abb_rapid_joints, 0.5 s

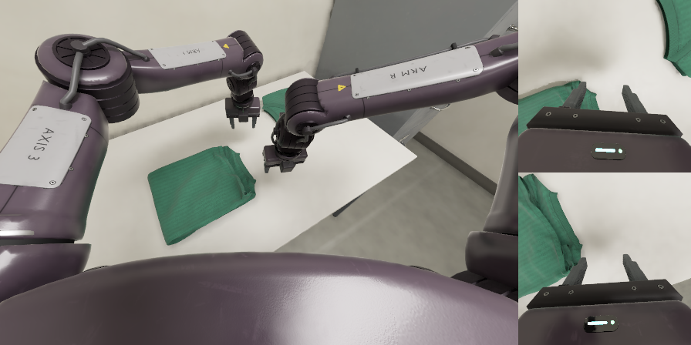R joints 114 26 -118 117 -61 0 -11, 442 -62 117, 21 7 -98, 17 -99 -3, 67. L joints 100 5 -113 59 -72 8 -30, 637 60 117, 21 6 -98, 9 -99 -5, 67. Torso joints 703. Base. Head 0 58. Camera 125 0 599, 53 0 -85, 0 -100 0
T_ROB_R: MoveAbsJ [114.0,25.7,-117.9,116.9,-61.2,-0.3,-10.6], vmax, fine, tool0;
T_ROB_R: g_MoveTo 67.0;
T_ROB_L: MoveAbsJ [100.3,5.5,-112.7,58.9,-72.2,7.8,-30.2], vmax, fine, tool0;
T_ROB_L: g_MoveTo 66.9;
Set_torso [702.7];
Set_base [0.0,0.0,0.0];
Set_head [0.0,58.0];

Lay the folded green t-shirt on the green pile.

T_ROB_R: MoveAbsJ [109.6,19.8,-116.0,117.7,-58.2,-5.0,-5.8], vmax, fine, tool0;
T_ROB_R: g_MoveTo 76.1;
T_ROB_L: MoveAbsJ [101.6,7.3,-118.8,64.8,-73.4,7.2,-9.3], vmax, fine, tool0;
T_ROB_L: g_MoveTo 75.3;
Set_base [0.0,-0.1,0.0];
